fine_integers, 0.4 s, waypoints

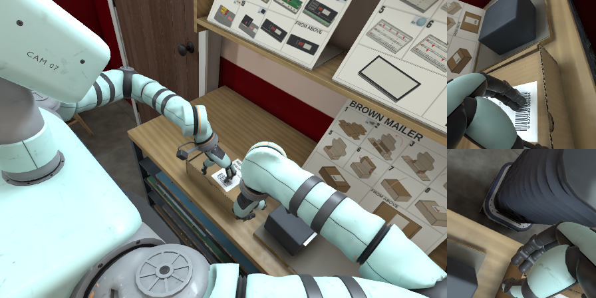R 343 -180 1004, 60 -12 -79, -71 36 -60, 18, tips 13 24 104, 17 55 105, 3 55 105. L 378 -3 941, -7 13 -99, -53 84 15, 57, tips 13 -5 105, 17 -74 106, 4 -76 106. Base. Camera 43 -311 1536, 52 45 -72, 71 -70 7
34274,-17994,100407,-14182,21769,-6279,1790,1271,2414,10447,1734,5460,10534,309,5467,10542,37750,-324,94118,8601,-29784,-2238,5742,1260,-494,10459,1745,-7392,10568,439,-7600,10584,0,0,0

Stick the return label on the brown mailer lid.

34297,-17972,100395,-14181,21768,-6280,1818,1279,2467,10447,1736,5456,10536,307,5462,10545,36138,-196,93768,8530,-29690,-2408,5511,1298,-549,10462,1750,-7386,10572,494,-7130,10588,-1,1,1
